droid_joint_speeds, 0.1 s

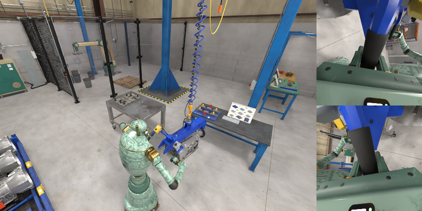R joints 5 58 -25 104 148 -58 -20, 383 -207 211, 21 94 -27, 46 -34 -82, 33. L joints 25 67 -47 105 149 -51 -20, 396 209 211, 17 -90 -40, -45 -43 78, 33. Torso joints 364. Base. Camera -507 -949 1616, 57 65 -50, 75 -66 0

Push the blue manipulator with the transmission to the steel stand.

[0.02, -0.01, -0.01, -0.01, -0.01, -0.01, 0.01, 1.00, 0.01, -0.01, 0.00, -0.02, 0.00, -0.02, 0.01, 1.00, 0.000, 0.036, -0.049, 0.08]
